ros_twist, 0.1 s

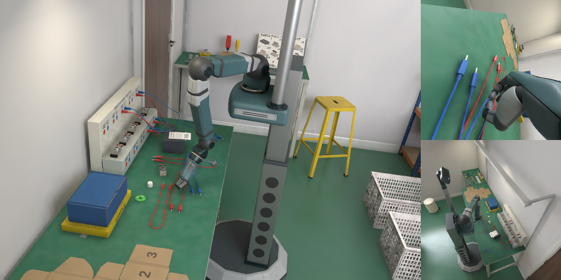R 308 325 813, 46 -4 -89, 8 100 -1, 0, tips 17 36 106, 19 56 108, 6 43 74. Base. Camera -49 1718 1824, 15 -87 -47, -97 -21 8

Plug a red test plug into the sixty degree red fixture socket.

twist: {linear: {x: -0.014, y: 0.081, z: 0.005}, angular: {x: -0.07, y: -0.07, z: 0.18}}
gripper: {position: 0.000}
thumb: {thumb_x: 0.003, thumb_y: 0.025, thumb_z: -0.002}
index: {index_x: 0.004, index_y: -0.012, index_z: -0.001}
middle: {middle_x: 0.000, middle_y: 0.000, middle_z: 0.000}
cmd_vel: {linear: {x: 0.000, y: 0.000}, angular: {z: 0.00}}
